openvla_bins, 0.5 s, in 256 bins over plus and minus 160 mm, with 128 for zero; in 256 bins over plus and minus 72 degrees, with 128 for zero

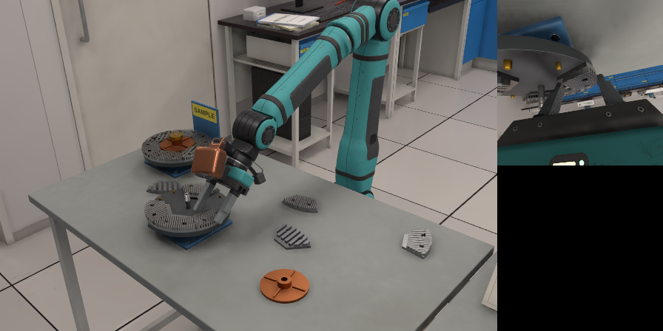R -93 110 1278, -48 87 -13, 71 30 -63, 62. Camera 753, -4 -88 -46

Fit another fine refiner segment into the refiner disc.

128 129 128 128 128 128 174
